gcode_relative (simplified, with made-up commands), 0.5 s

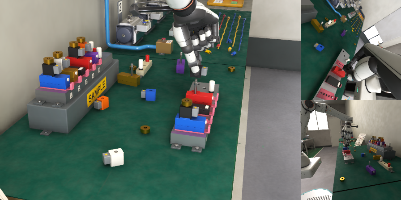R 505 118 150, -27 -2 -96, 0 -100 2, 6, tips 22 48 176, 22 86 178, 10 64 89, -15 61 79, -31 60 72. Base. Camera 350 1157 517, 24 -88 -41, -96 -27 2

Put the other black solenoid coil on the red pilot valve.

G91 G1 X-0.9 Y0.1 Z-7.8 A-0.4 B0.7 C2.8 S0.0
